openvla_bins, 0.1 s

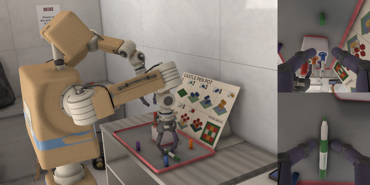R 126 252 1335, 7 96 28, 89 -19 42, 24, tips 0 -21 146, 0 20 146. L 63 52 1555, 31 95 -7, 80 -22 56, 25, tips 0 21 146, 0 -20 147. Base. Camera 1439, -7 -96 -27

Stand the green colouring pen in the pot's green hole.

128 128 128 128 128 128 41 128 131 128 128 125 128 128 128 128 128 128 128 51 128 128 128 128 128 128 128 128 128
